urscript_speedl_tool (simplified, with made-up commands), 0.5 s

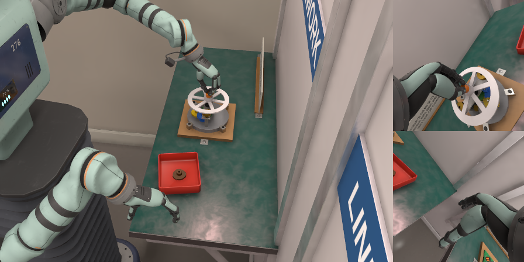R -93 765 511, 1 100 0, 100 -1 3, 81, tips 13 -10 103, 18 89 104, 3 90 105. L 42 797 998, 1 100 0, -92 1 38, 0, tips 12 -34 103, 20 -48 105, 5 -44 102. Base. Camera 928, 0 70 72, 100 -1 0

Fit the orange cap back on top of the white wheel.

right: speedl(in_tool([0.002, 0.004, 0.001, 0.00, 0.00, 0.00]), a=5)
right: rq_move(0)
right: set_thumb([0.000, 0.000, 0.000])
right: set_index([0.000, 0.000, 0.000])
right: set_middle([0.000, 0.000, 0.000])
left: speedl(in_tool([-0.004, -0.002, -0.032, 0.00, 0.00, 0.00]), a=5)
left: rq_move(255)
left: set_thumb([-0.001, -0.001, 0.000])
left: set_index([0.000, 0.001, 0.000])
left: set_middle([-0.001, 0.002, 0.000])
set_base([0.000, 0.000, 0.000])
